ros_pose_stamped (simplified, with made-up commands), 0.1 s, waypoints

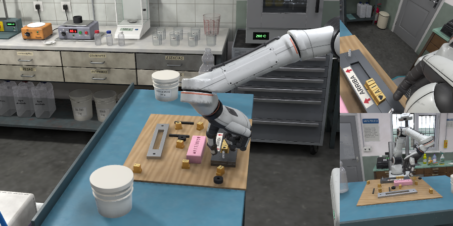R 530 52 66, 18 -20 -96, -83 -55 -4, 24, tips 21 35 177, 21 99 178, 9 61 105, -14 57 94, -30 56 84. Base. Camera 359 1329 795, 23 -87 -43, -97 -24 -4
pose: {position: {x: 0.5297, y: 0.0524, z: 0.0662}, orientation: {x: 0.872, y: -0.470, z: 0.126, w: 0.047}}
gripper: {position: 0.0241}
thumb: {thumb_x: 0.0213, thumb_y: 0.0347, thumb_z: 0.1770}
index: {index_x: 0.0213, index_y: 0.0987, index_z: 0.1778}
middle: {middle_x: 0.0088, middle_y: 0.0614, middle_z: 0.1046}
ring: {ring_x: -0.0136, ring_y: 0.0573, ring_z: 0.0938}
little: {little_x: -0.0301, little_y: 0.0556, little_z: 0.0842}
base: {forward: 0.0000, left: 0.0000, turn_left: 0.000}

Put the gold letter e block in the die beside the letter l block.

pose: {position: {x: 0.5263, y: 0.1182, z: 0.0618}, orientation: {x: 0.966, y: -0.220, z: 0.131, w: 0.029}}
gripper: {position: 0.0244}
thumb: {thumb_x: 0.0212, thumb_y: 0.0347, thumb_z: 0.1765}
index: {index_x: 0.0219, index_y: 0.0983, index_z: 0.1776}
middle: {middle_x: 0.0087, middle_y: 0.0615, middle_z: 0.1048}
ring: {ring_x: -0.0137, ring_y: 0.0574, ring_z: 0.0942}
little: {little_x: -0.0299, little_y: 0.0557, little_z: 0.0835}
